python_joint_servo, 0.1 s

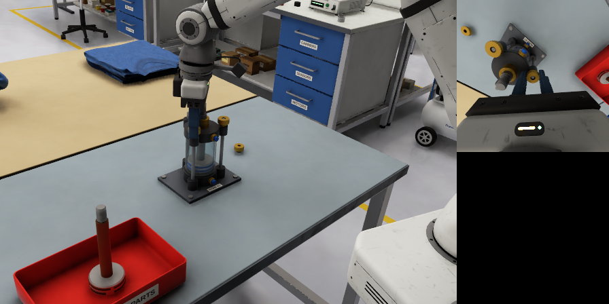R joints -43 32 90 0 58 160, 483 395 162, 0 0 -100, -89 46 0, 25. Torso joints 480. Camera -327 716 611, 77 -39 -50, -41 -91 7
arm.servo_j([-0.751, 0.560, 1.569, 0.001, 1.012, 2.798])
arm.gripper.move(0.025)
torso.move(0.480)

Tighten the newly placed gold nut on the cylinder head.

arm.servo_j([-0.751, 0.560, 1.569, 0.001, 1.012, 2.925])
arm.gripper.move(0.040)
